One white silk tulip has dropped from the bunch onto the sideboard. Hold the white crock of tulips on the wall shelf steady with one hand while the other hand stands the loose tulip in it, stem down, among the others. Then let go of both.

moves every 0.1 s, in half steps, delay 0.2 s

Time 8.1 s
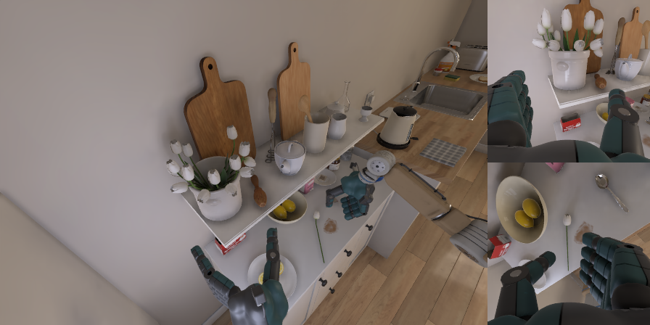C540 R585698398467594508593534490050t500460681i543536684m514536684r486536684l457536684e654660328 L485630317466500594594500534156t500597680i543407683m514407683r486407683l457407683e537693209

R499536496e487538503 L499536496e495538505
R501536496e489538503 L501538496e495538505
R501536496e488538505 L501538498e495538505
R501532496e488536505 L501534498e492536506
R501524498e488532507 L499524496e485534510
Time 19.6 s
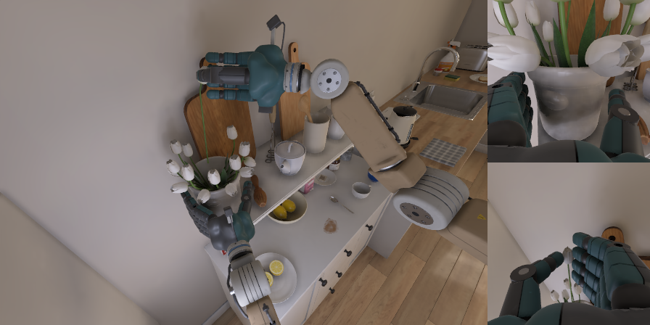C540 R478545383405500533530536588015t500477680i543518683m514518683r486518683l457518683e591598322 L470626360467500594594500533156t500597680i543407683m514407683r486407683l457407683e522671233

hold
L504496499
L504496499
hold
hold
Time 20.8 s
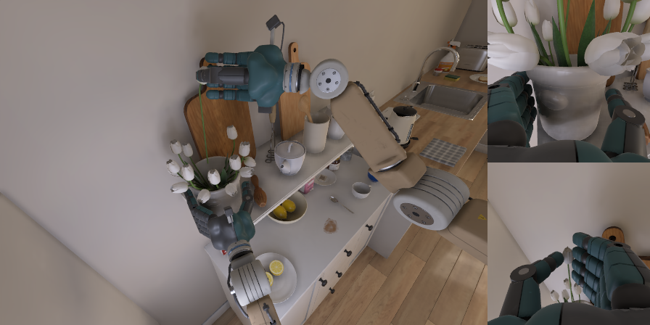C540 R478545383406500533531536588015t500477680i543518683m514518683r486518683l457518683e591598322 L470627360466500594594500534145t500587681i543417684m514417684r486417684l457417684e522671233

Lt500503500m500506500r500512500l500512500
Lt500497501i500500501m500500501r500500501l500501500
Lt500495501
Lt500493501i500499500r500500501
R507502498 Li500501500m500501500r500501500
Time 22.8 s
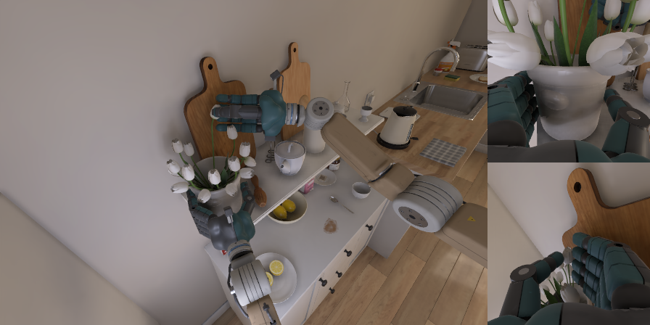C540 R479575393401493510506550586015t500477680i543518683m514518683r486518683l457518683e597610327 L470627360466500594594499534136t500584680i543422683m514422683r486422683l457422683e522671233

R497520472503496495500
R495518472503496495500
R495518472503496497500
R497520474503496497500
R498518477503496497500
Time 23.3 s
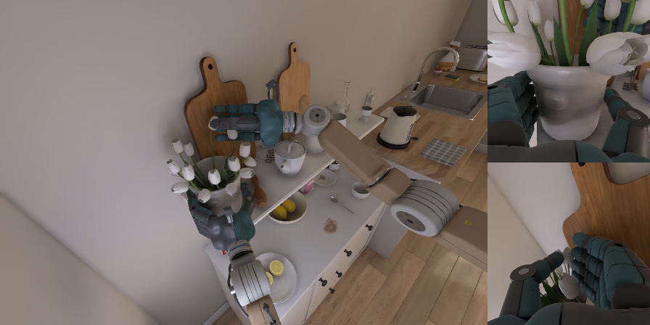C540 R477582390400497506504548588015t500477680i543518683m514518683r486518683l457518683e596612326 L470627360466500594594499534136t500584680i543422683m514422683r486422683l457422683e522671233

R501512480i500497499r500495498l500497499
R505504483501498498500
hold
hold
hold
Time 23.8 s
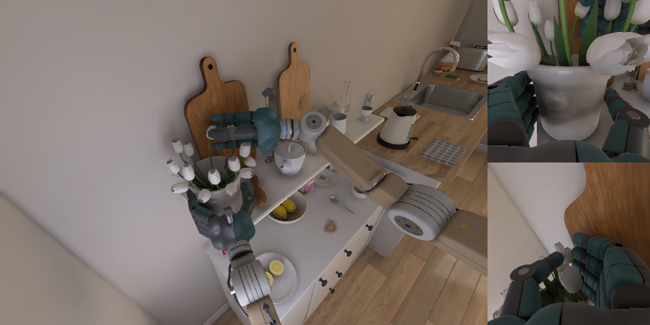C540 R475587386400499503503546589015t500477680i543517683m514517683r486517683l457517683e595615326 L470627360466500594594499534136t500584680i543422683m514422683r486422683l457422683e522671233

hold
hold
L503494495
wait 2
L503494497501500502500
Rt500503500i500499500m500499500r500498500l500499500
R507498489t500499500i500501500m500501500r500501500l500501500
hold
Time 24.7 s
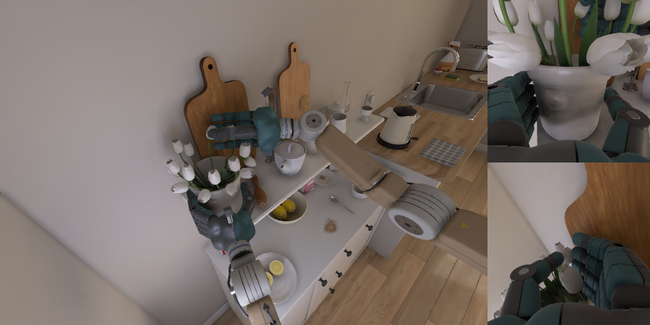C540 R475587386400499503502546589015t500477680i543517683m514517683r486517683l457517683e595614326 L470627360466500594594499534136t500584680i543422683m514422683r486422683l457422683e522671233

Rt500498500i500502500m500502500r500502500l500502500
Rt500498500i500502500m500503500r500502500l500502500
Rt500496500i500504500m500504500r500504500l500504500
Rt500495500i500506500m500507500r500506500l500506500
Ri500506500r500506500l500506500
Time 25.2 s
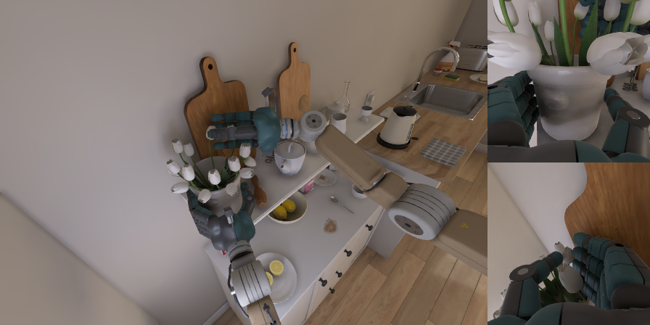C540 R475587386400499503502546589019t500475680i543519683m514519683r486519683l457519683e595614326 L470627360466500594594499534136t500584680i543422683m514422683r486422683l457422683e522671233

Rt500498500
Rt500499500
R509492490
R512486495499502502500
R515478500497504503500
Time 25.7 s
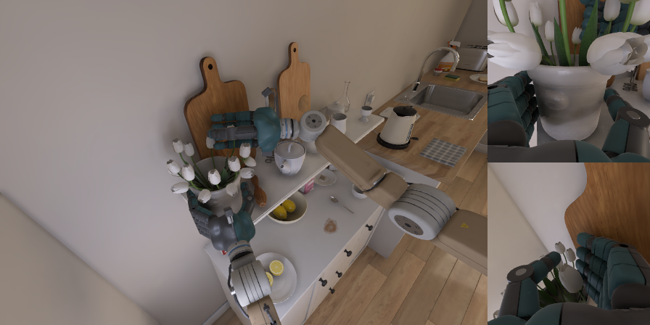C540 R475587386400499503502546589029t500471680i543526683m514526683r486526683l457526683e595614326 L470627360466500594594499534136t500584680i543422683m514422683r486422683l457422683e522671233

R517476505497504503500
R519474505497504505500
R519474505497504505500
R517474505497504503500 Lt500498500i500501500m500501500r500501500l500501500
R515470504499506504500 Lt500501500i500499500m500499500r500499500l500499500
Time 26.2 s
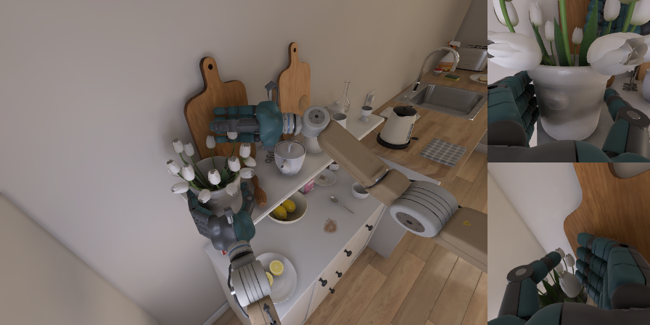C540 R477582389400497505503548588030t500471680i543526683m514526683r486526683l457526683e596613327 L470627360466500594594499534136t500584680i543422683m514422683r486422683l457422683e522671233

R515468500499506504500
R514464495499506502500 Lt500502500i500498500m500498500r500498500l500498500
R512454487502510499500 Lt500503500i500497500m500497500r500497500l500498500
R508446479507514496500 Lt500504500i500496500m500496500r500496500l500496500
R513444474508514494500 Lt500507501i500490500m500493501r500493501l500493501
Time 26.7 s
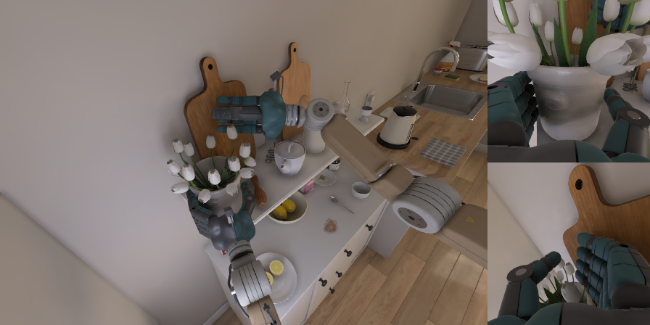C540 R480574393401494511506550587030t500471680i543526683m514526683r486526683l457526683e597610327 L470627360466499594594499534139t500585680i543420683m514420683r486420683l457420683e522671233

R528448474505510495500 Lt500507502i500488501m500490501r500490501l500490501
R554458477503506497500
R580468478502502499500 Lt500504501i500494500m500495500r500495500l500495500
R591474479 Lt500503500
R584478481
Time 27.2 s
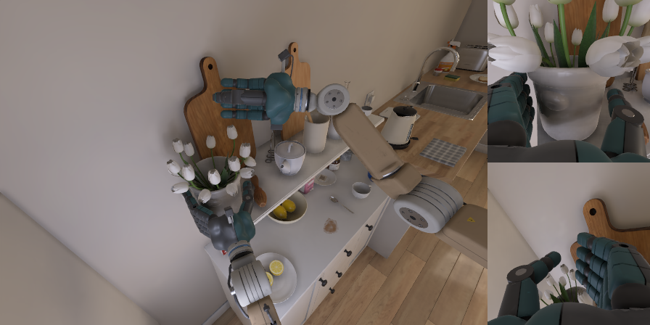C540 R484562389402497520517545588030t500471680i543526683m514526683r486526683l457526683e600612329 L470626360466499594594500534156t500593681i543410684m514410684r486410684l457410684e522671233

R567480481
R550484482
R535488485
R523492490
R512494493 L503496488
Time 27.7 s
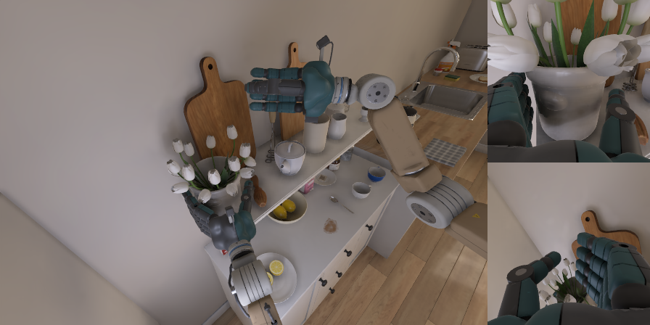C540 R506556385402497521518544588030t500471680i543526683m514526683r486526683l457526683e613619335 L470626360467499594594500533156t500597681i543407684m514407684r486407684l457407684e522671233

L507496475
L513496458
L519494445
L523496436
L524496432
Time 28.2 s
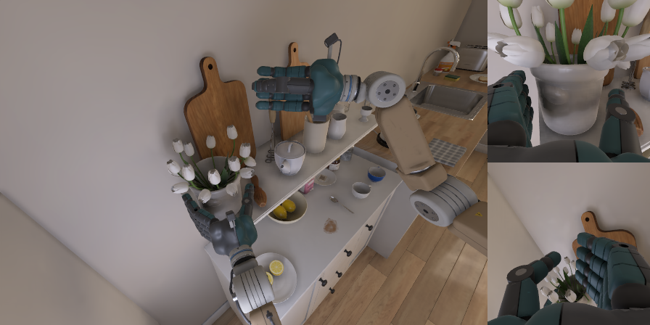C540 R509556384402497521517544588030t500471680i543526683m514526683r486526683l457526683e616620336 L472626356466499594594500534156t500597681i543407684m514407684r486407684l457407684e523674230

L526496426
L530496417
L529496421
L524496432
L518496449
